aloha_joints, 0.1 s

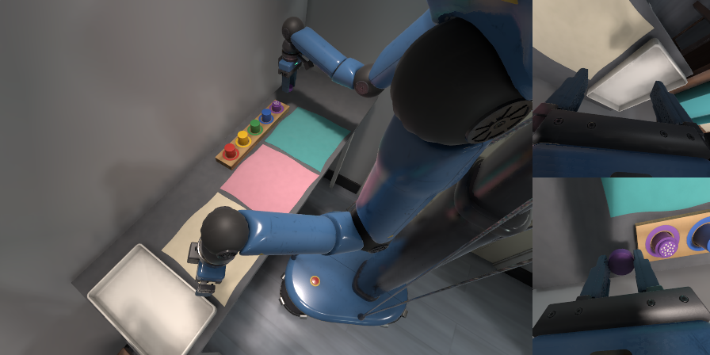R joints 10 21 84 0 -104 -10, 555 -296 92, 0 0 -100, 0 100 0, 37. L joints 47 -12 133 4 -103 -12, 311 444 158, 27 19 -95, -56 83 0, 94. Torso joints 713. Base. Camera 107 490 748, 33 -46 -83, -82 -58 -1
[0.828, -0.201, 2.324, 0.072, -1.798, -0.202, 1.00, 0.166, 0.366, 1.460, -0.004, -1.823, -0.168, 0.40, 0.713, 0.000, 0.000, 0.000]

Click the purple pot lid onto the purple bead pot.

[0.828, -0.201, 2.324, 0.073, -1.798, -0.202, 1.00, 0.075, 0.361, 1.466, 0.001, -1.824, -0.077, 0.31, 0.713, 0.000, 0.000, 0.000]
